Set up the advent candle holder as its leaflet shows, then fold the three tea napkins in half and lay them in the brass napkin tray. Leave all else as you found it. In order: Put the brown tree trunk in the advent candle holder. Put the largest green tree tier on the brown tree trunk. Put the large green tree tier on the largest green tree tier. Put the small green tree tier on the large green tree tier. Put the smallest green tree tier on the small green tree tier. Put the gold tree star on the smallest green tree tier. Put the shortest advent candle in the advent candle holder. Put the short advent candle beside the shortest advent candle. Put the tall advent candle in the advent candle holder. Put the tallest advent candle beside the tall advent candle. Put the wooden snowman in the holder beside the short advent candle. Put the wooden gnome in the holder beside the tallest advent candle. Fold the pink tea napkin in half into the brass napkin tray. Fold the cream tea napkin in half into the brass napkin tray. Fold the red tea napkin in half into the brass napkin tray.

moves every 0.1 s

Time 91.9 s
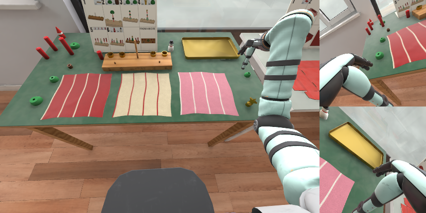C559 R597588364500600500521500598080t513490603i518589604m503590605e596591285 L364592280522597512547500412081t513510603i518411604m503410605e386592197 E497547

R500500499e500507507 L500499499e495502501
Re499505505 Le497502501
hold
hold
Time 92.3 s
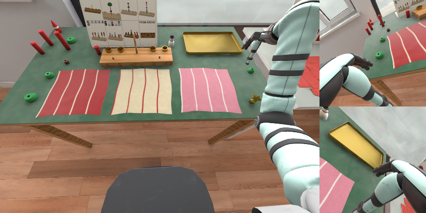C561 R597583361500600500521500598080t513490603i518589604m503590605e596589285 L364588277523597512547500412081t513510603i518411604m503410605e384588194 E497547

hold
hold
hold
B501501499
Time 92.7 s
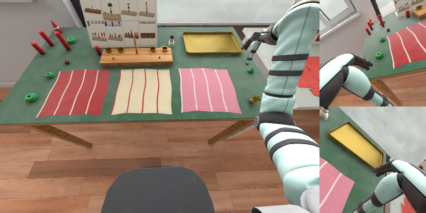C561 R596583361500600500521500598080t513490603i518589604m503590605e596589285 L364588277523597512547500412081t513510603i518411604m503410605e385588195 E497547

B506505494
B514512484
B524520473
B532527464
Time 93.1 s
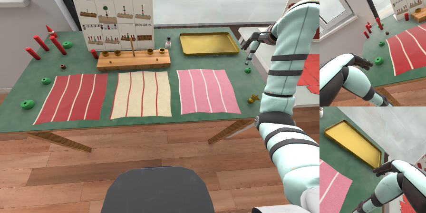C560 R596583362500600501521499598080t513490603i518589604m503590605e594589287 L364587278522597513547501412081t513510603i518411604m503410605e383588196 E497547

B539532457
B545536452
B547539449
R501499499 B548539448
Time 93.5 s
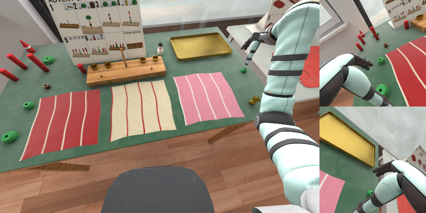C561 R596583362500600500521500598080t513490603i518589604m503590605e596589285 L364588278523597512547500412081t513510603i518411604m503410605e384588195 E497547

B547537449
B543535453
B537531459
B531525466
